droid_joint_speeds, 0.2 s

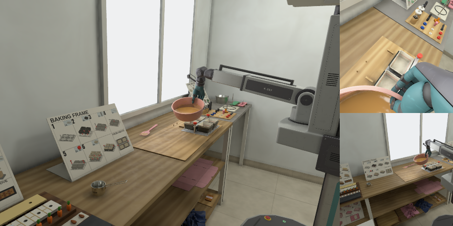R joints -6 97 181 -10 -86 85, 758 69 226, 6 46 -89, 26 -87 -43, 4, tips 15 46 119, 21 65 122, 4 66 122, -12 62 118, -28 66 108. Torso joints 686. Base. Camera -222 1418 570, 64 -72 -25, -74 -67 4

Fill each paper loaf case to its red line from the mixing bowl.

[0.26, -0.01, 0.045, -0.04, 0.08, -0.31, 1.00, 0.000, 0.000, 0.000, 0.000, 0.000, 0.000, 0.000, 0.000, 0.000, 0.000, 0.000, 0.000, 0.000, 0.000, 0.000, 0.000, 0.000, 0.000, 0.00]
